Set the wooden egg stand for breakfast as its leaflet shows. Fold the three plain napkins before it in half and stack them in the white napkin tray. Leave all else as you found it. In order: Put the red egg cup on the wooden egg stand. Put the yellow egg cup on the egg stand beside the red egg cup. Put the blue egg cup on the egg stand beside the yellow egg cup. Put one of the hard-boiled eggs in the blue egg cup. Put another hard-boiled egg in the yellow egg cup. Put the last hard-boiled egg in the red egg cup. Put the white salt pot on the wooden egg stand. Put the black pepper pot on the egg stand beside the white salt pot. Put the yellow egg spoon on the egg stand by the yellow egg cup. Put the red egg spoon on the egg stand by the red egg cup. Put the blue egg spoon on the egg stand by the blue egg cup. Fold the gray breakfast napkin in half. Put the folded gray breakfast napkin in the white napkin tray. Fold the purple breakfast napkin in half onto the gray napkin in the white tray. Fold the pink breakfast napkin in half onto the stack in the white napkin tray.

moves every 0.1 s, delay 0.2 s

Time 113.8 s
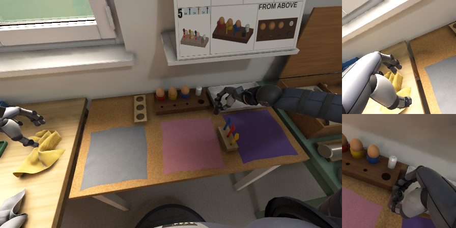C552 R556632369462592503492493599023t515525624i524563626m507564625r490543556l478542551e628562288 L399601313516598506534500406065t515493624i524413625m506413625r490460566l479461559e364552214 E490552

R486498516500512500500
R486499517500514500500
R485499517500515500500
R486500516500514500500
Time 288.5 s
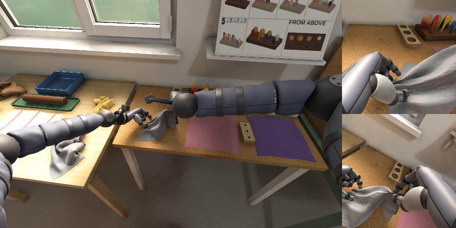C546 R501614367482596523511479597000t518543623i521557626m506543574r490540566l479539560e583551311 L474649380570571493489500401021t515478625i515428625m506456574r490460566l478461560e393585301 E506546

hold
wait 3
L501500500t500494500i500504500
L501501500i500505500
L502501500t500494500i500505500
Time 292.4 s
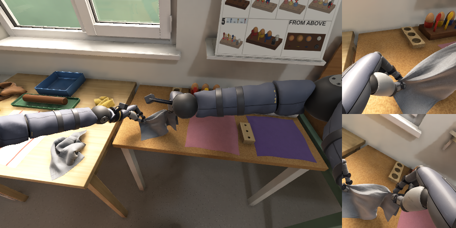C546 R501614367481596523511479597000t518542623i521557626m506543574r490540566l479539560e583551311 L466641379558582499489506401000t515461625i516447626m506455563r490457556l478458551e387571301 E506546

L491485497503499507500
L492485496503500506500
L492485496503500506500
L492485497503499506500
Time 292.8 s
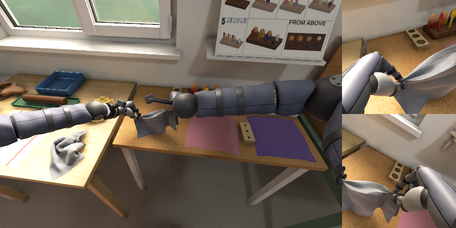C546 R501614367481596523511479597000t518542623i521557626m506543574r490540566l479539560e583551311 L462635378549587503489510401000t515461625i516447626m506455563r490457556l478458551e383570297 E506546

L493484497503499506500
L494484496503500506500
L494484496503499507500
L496484496503499507500
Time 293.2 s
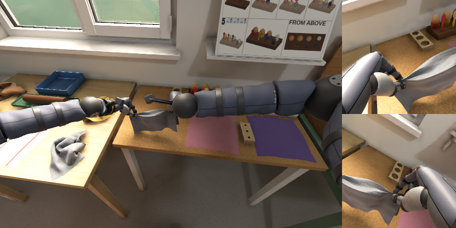C546 R501614367481596522511479597000t518542623i521557626m506543574r490540566l479539560e583551311 L458628377541591508489514401000t515461625i516447626m506455563r490457556l478458551e380567294 E506546

L497483496503499506500
L497483496503499507500
L497484496502499507500
L498485496502499506500
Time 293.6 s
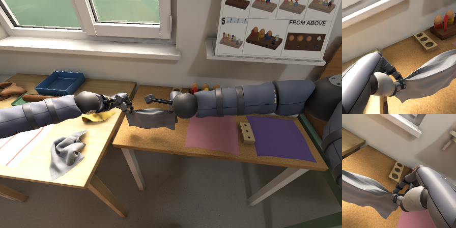C546 R501614367481596523511479597000t518542623i521557626m506543574r490540566l479539560e583551311 L456621375530594513490517402000t515461625i516447626m506455563r490457556l478458551e379565292 E506546

L498486496503499505500
L498488497503499505500
L499491498501500504500
L500494498501500502500e500493501
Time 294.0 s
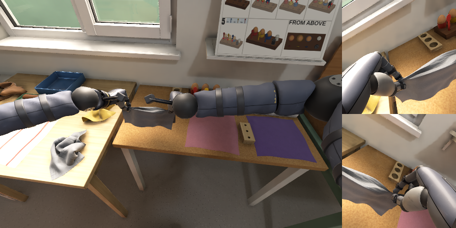C546 R501614367481596523511479597000t518542623i521557625m506543574r490540566l479539560e583551311 L455615374522596518490520403000t515461625i516447626m506455563r490457556l478458551e378563292 E506546

Re501498500 L500497499e500494501
L500498500500500501500e500500500
Le500502500
hold
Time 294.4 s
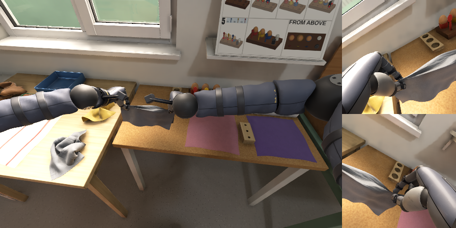C546 R501614367481596523511479597000t518542623i521557625m506543574r490540566l479539560e583550311 L454613373520596518489521403000t515461625i516447626m506455563r490457556l478458551e378561292 E506546

hold
hold
hold
hold
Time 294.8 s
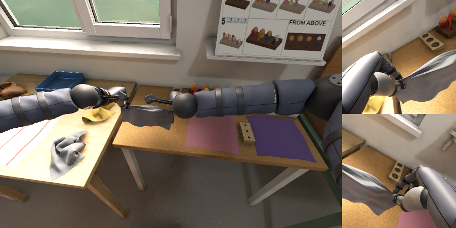C546 R501614367481596523511479597000t518542623i521557625m506543574r490540566l479539560e583550311 L454613373520596518489521403000t515461625i516447626m506455563r490457556l478458551e378562292 E506546

hold
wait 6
R501499499 L500499499
R501498498 L501498498
R502497497 L502497497501500500500
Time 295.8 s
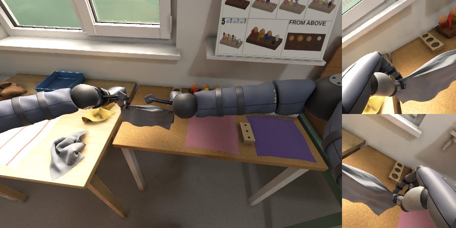C546 R502614367482596522511479597000t518542623i521557625m506543574r490540566l479539560e583550311 L454613373520596518489521403000t515461625i516447626m506455563r490457556l478458551e378562292 E506546

R504496495501500500500 L503496495
R506494492 L505494492501500500500
R507492490501500500500 L507491490
R508489488502500500500 L509489488501500500500
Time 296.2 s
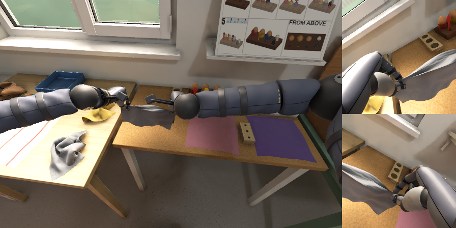C546 R503612365482595523511478597000t518542623i521557625m506543574r490540566l479539560e585549310 L456612371520596519489522403000t515461625i516447626m506455563r490457556l478458551e378561291 E506546

R509488486 L509488487502500500500
R510488486502500499500 L509488486502500500500
R510488486 L510488485502500500500
R510488485501500500500 L510487485502500499500
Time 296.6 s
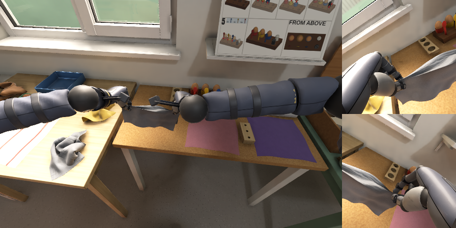C546 R507607360482595526510475596000t518542623i521557625m506543574r490540566l479539560e590546308 L460607365520596522489524404000t515461625i516447626m506455563r490457556l478458551e377561290 E506546

R510487485502500500500 L510487485
R510487485502500500500 L510487485502500500500
R510488485502500500500 L510488485
R510488486 L510488486502500500500e501493503
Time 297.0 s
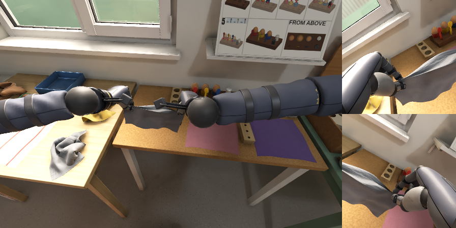C546 R511601353482594529511473596000t518542623i521557625m506543574r490540566l479539560e595543305 L464601359520595525490527404000t515461625i516447626m506455563r490457556l478458551e377560290 E506546

R509489486501500499500 L510488486e501495503
R509490487501500499500 L509489487501500500500e501498503
R507491489501500500500 L507492489501500500500e501496503
R505494492501500500500 L505494492e502496503
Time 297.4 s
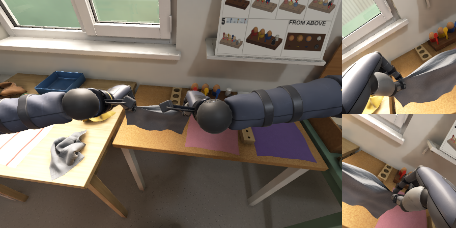C546 R515597347482593531510470595000t518542623i521557625m506543574r490540566l479539560e600540302 L468596353521594527490530405000t515461625i516447626m506455563r490457556l478458551e378559292 E506546

R504496495 L504495495e501500502
R502497497 L502497497e500499501
R501498499 L501499498501500500500e499498500
Re500497499 Le500501499
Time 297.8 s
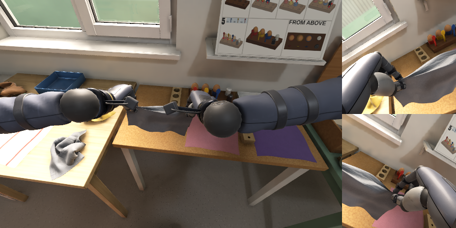C546 R517594344482593532510469595000t518542623i521557625m506543574r490540566l479539560e602539300 L470594350521594528490530405000t515461625i516447626m506455563r490457556l478458551e379557293 E506546

hold
hold
hold
hold
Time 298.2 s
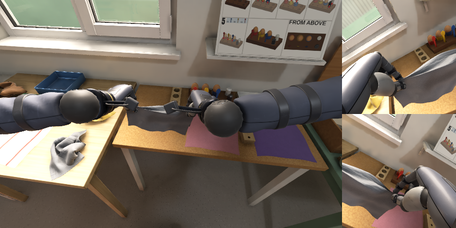C546 R517594344482593532510469595000t518542623i521557625m506543574r490540566l479539560e602538300 L470593350521594529490531406000t515461625i516447626m506455563r490457556l478458551e379557293 E506546

E489500
E465500
E441500
E431500
E445500
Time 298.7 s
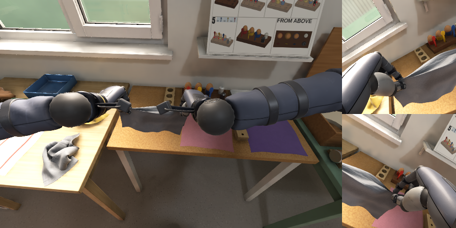C546 R504594346479593530499469595000t518542623i521557625m506543574r490540566l479539560e593538312 L456593346517594531501531405000t515461625i516447626m506455563r490457556l478458551e372557278 E499546

hold
hold
hold
hold
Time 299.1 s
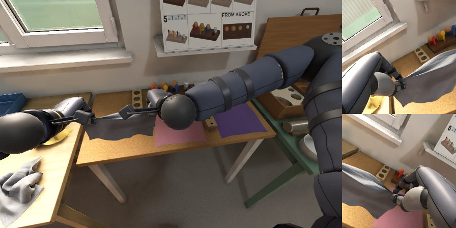C546 R483594344474593525481469593000t518542623i521557625m506543574r490540566l479539560e577538328 L436593335511594533519531407000t515461625i516447626m506455563r490457556l478458551e366557253 E488546

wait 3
B500500498
B500500493
B500500485
B500500478
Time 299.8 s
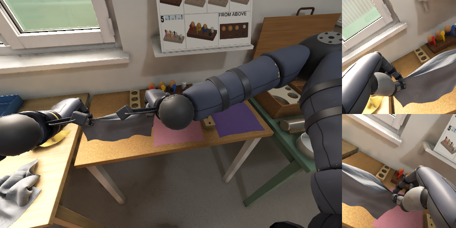C546 R483594344474593525481469593000t518542623i521557625m506543574r490540566l479539560e577538328 L436593335511594534519531407000t515461625i516447626m506455563r490457556l478458551e367557253 E488546

R502500500 L502499500 B500500471
B500500464
B500500458
L501500501 B500500452
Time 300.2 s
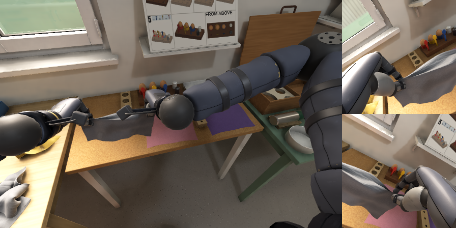C546 R483594344474593525481469593000t518542623i521557625m506543574r490540566l479539560e577538328 L436593335511594534519531407000t515461625i516447626m506455563r490457556l478458551e367557253 E488546

R501500500 B500500446
B500500441
B500500436
B500500432
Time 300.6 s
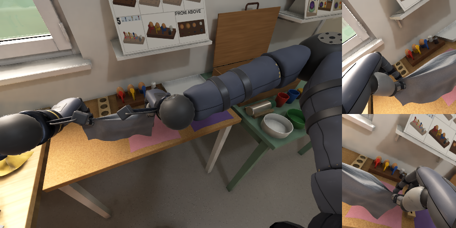C546 R483594344474593525481469593000t518542623i521557625m506543574r490540566l479539560e577538328 L436593335511594534519531407000t515461625i516447626m506455563r490457556l478458551e367557253 E488546

B500500428
B500500425
B500500422
B500500420
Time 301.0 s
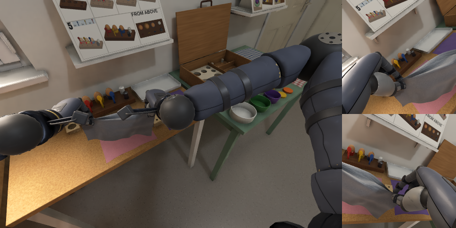C546 R483594344474593525481469593000t518542623i521557625m506543574r490540566l479539560e577538328 L436593335511594533519531407000t515461625i516447626m506455563r490457556l478458551e367557253 E488546

L501500500500501500500 B500500418
B500500417
B500500417
L500499499 B500500418
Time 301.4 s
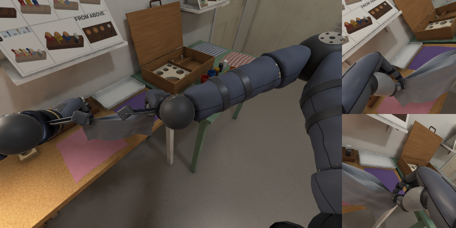C546 R483594344473593525481469593000t518542623i521557625m506543574r490540566l479539560e577538328 L437593335511594533519531407000t515461625i516447626m506455563r490457556l478458551e367557253 E488546

B500500419
B500500421
B500500423
B500500426
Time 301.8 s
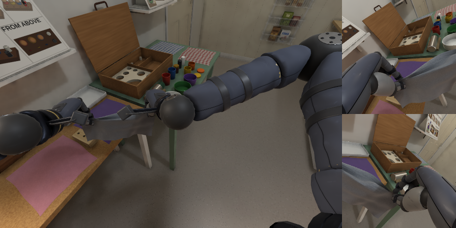C546 R483594344473593525481469593000t518542623i521557625m506543574r490540566l479539560e577538328 L436593335511594533519531407000t515461625i516447626m506455563r490457556l478458551e367557253 E488546

B500500430
B500500434
B500500438
B500500443
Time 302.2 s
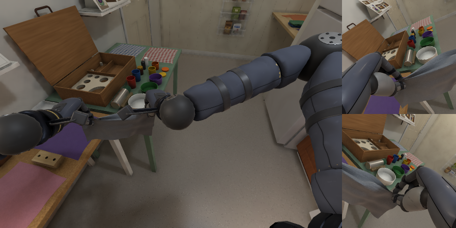C546 R483594344473593525481469593000t518542623i521557625m506543574r490540566l479539560e577538328 L436593335511594533519531407000t515461625i516447626m506455563r490457556l478458551e366557253 E488546

B500500449
L499500499 B500500455
B500500461
B500500468
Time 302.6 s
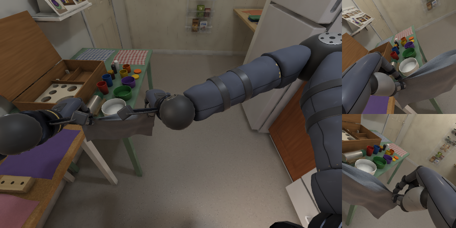C546 R483594344473593525481469593000t518542623i521557625m506543574r490540566l479539560e577538328 L436593335511594533519531407000t515461625i516447626m506455563r490457556l478458551e366557253 E488546

B500500475
B500500481
R499500499 L499500500500499500500 B500500488
L499500499 B501500495
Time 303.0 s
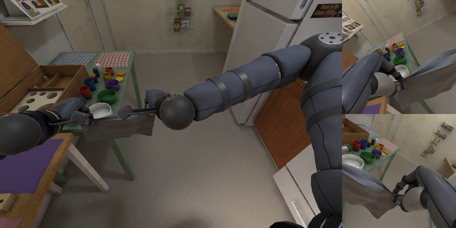C546 R483594344473593525481469593000t518542623i521557625m506543574r490540566l479539560e577538328 L436593335511594533519531407000t515461625i516447626m506455563r490457556l478458551e366557253 E488546

R499500500 B507500500
L499500500 B519500501
R499501502500500500500 B533500501
B544500500
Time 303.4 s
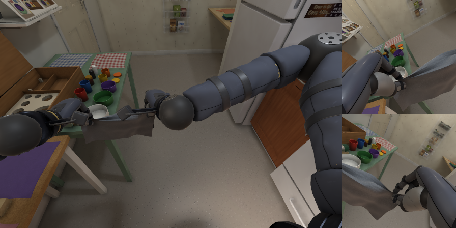C545 R483593345473593526481469593000t518542623i521557625m506543574r490540566l479539560e577538330 L436593335511593534519532407000t515461625i516447626m506455563r490457556l478458551e366557254 E488546

B553500500
B558500500
B560500501
B558500501
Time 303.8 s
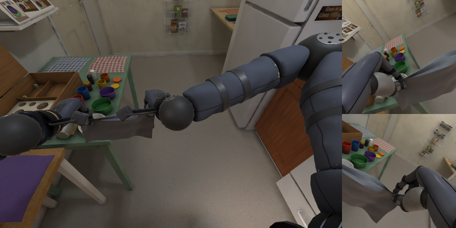C546 R483594344473593525481469593000t518542623i521557625m506543574r490540566l479539560e577538328 L436593335511594533519531407000t515461625i516447626m506455563r490457556l478458551e366557253 E488546

B554500500
B546500500
B535500500
B522500500
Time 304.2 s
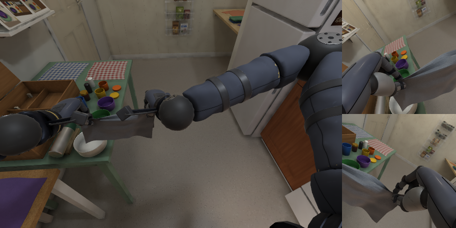C546 R483594344473593525481469593000t518542623i521557625m506543574r490540566l479539560e577538327 L436593335511594533519531407000t515461625i516447626m506455563r490457556l478458551e367557252 E488546

B509500500
B502500503
R501498497 B501500510
B503500517
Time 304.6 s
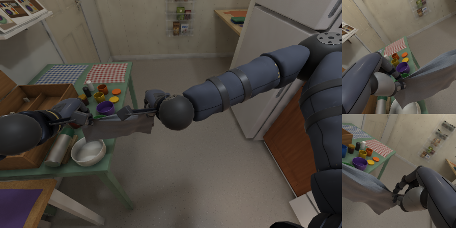C546 R483594344473593525481469593000t518542623i521557625m506543574r490540566l479539560e577538328 L436593335511594533519531407000t515461625i516447626m506455563r490457556l478458551e366557253 E488546

B505500524
L498501501 B507500531
R499500500 B508500538
B509500543
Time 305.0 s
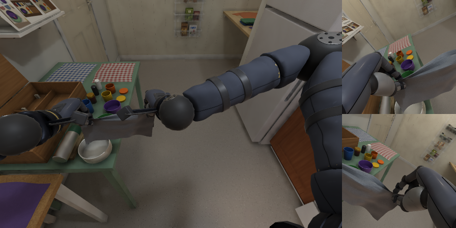C546 R483594344473593525481469593000t518542623i521557625m506543574r490540566l479539560e577538328 L436593335511594533519531407000t515461625i516447626m506455563r490457556l478458551e366557252 E488546

B510500549
R499500500 B512500554
L499500500 B513501560
B514501565
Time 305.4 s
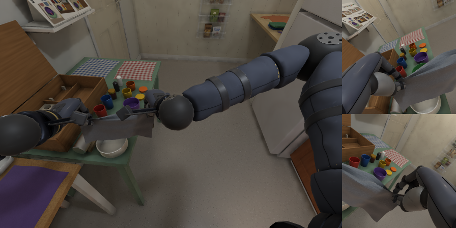C546 R482594344473593525481469593000t518542623i521557625m506543574r490540566l479539560e576538328 L436593335511594533519531407000t515461625i516447626m506455563r490457556l478458551e366557252 E488546

B515501568
B515501571
B516501575
B517501578
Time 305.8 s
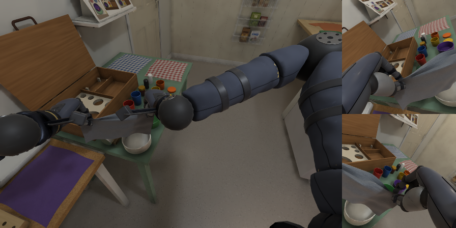C546 R482594344473593525481469593000t518542623i521557625m506543574r490540566l479539560e576538328 L436593335511594533519531407000t514461625i516447626m506455563r490457556l478458551e366557252 E488546

B517501581
R499500500 B517501582
B518501583
B518501584
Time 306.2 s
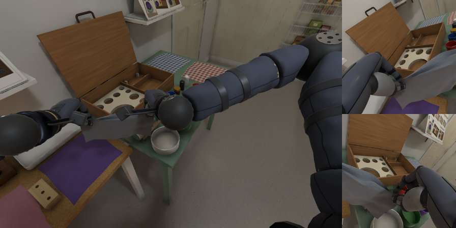C546 R482594344473593525481469593000t518542623i521557625m506543574r490540566l479539560e576538328 L436593335511594533519531407000t514460625i516447626m506455563r490457556l478458551e366557252 E488546

R500500500500499500500 B518502584
B518502583
L499500499 B517501580
B517501578
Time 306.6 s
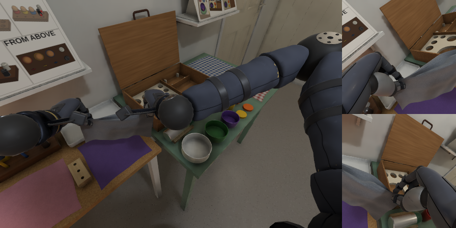C546 R482594344473593525480469593000t518542623i521557625m506543574r490540566l479539560e577538328 L436593335511594533519531407000t514460625i516447626m506455563r490457556l478458551e366557252 E488546

B517501577
B516501574
B515501569
B514501565
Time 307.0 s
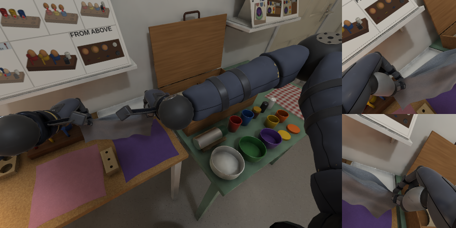C546 R482594344473593525480469593000t518542624i521557625m506543574r490540566l479539560e577538328 L435593335511594533519531407000t514460625i516447626m506455563r490457556l478458551e366557252 E488546

R501499499 L501499499 B513501561
B512501556
L501500500 B511501550
R501500500 B509501544
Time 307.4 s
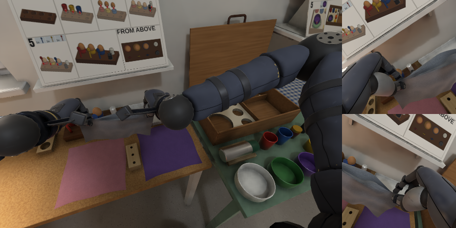C546 R482594344473593525480469593000t518542624i521557625m506543574r490540566l479539560e577538328 L436593335511594533519531407000t514460625i516447626m506455563r490457556l478458551e366557252 E488546

B508501537
L501499499 B507501531
L501499500 B506501525
R501500500 B504501519
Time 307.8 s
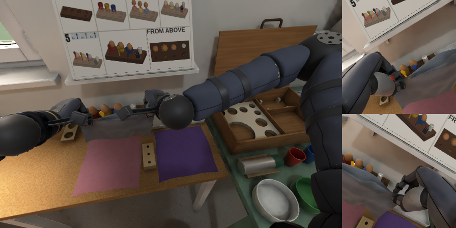C546 R482594344473593525480469593000t518542624i521557625m506543574r490540566l479539560e577538328 L436593335511594533519531407000t514460625i516447626m506455563r490457556l478458551e366557252 E488546

R501500500500501500500 B502501511
R502500499 L501499500 B501501505
hold
L501500500
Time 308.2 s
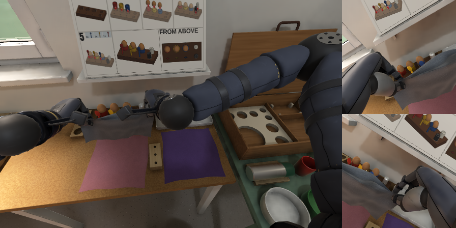C546 R483594344474593525481469593000t518542624i521557625m506543574r490540566l479539560e577538328 L436593335511594533519531407000t514460625i516447626m506455563r490457556l478458551e367557252 E488546

hold
hold
R500499500
hold
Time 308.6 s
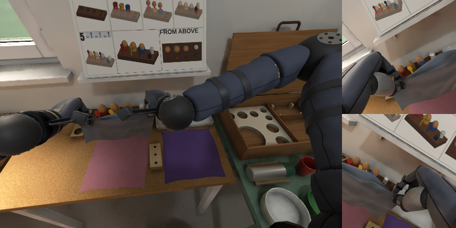C546 R483594344474593525481469593000t518542624i521557625m506543574r490540566l479539560e577538328 L436593335511594533519531407000t514460625i516447626m506455563r490457556l478458551e366557253 E488546

hold
R500500500
hold
B500500500
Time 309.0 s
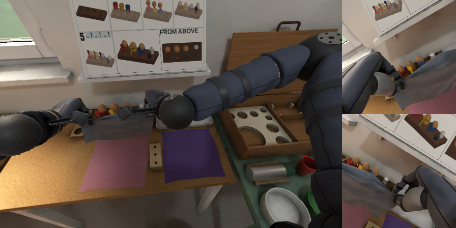C546 R483594344473593525481469593000t518542624i521557625m506543574r490540566l479539560e577538328 L436593335511594533519531407000t514460625i516447626m506455563r490457556l478458551e366557253 E488546

hold
hold
hold
hold
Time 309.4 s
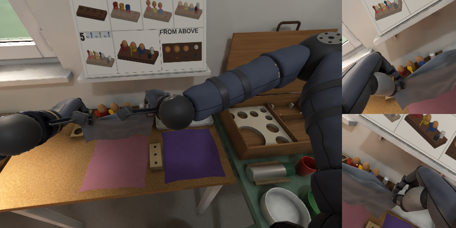C546 R483594344474593525481469593000t518542624i521557625m506543574r490540566l479539560e577538328 L436593335511594533519531407000t514460625i516447626m506455563r490457556l478458551e366557253 E488546

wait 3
R501500500 L501500500
R503500501 L502501500
R505501501 L505502501
R508502501 L508502502
